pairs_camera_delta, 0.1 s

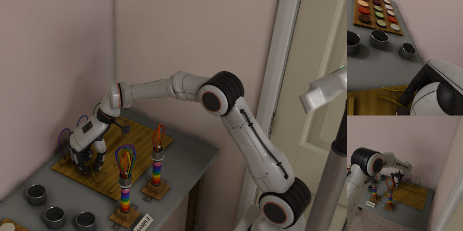R -280 181 1931, 5 78 62, -94 25 -23, 1, tips 22 50 176, 22 83 178, 9 62 105, -14 57 94, -30 55 84. Base. Camera 1395, 6 -78 -63

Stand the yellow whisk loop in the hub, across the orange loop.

position x=+0 y=+1 z=+1 rotation rx=+0.0 ry=-0.1 rz=+0.1 grip=-1 thumb thumb_x=+0 thumb_y=+4 thumb_z=+0 index index_x=+1 index_y=-5 index_z=+0 middle middle_x=+0 middle_y=+0 middle_z=+0 ring ring_x=+0 ring_y=+0 ring_z=+0 little little_x=+0 little_y=+0 little_z=+1 | base forward=+0 left=+0 turn_left=+0.0
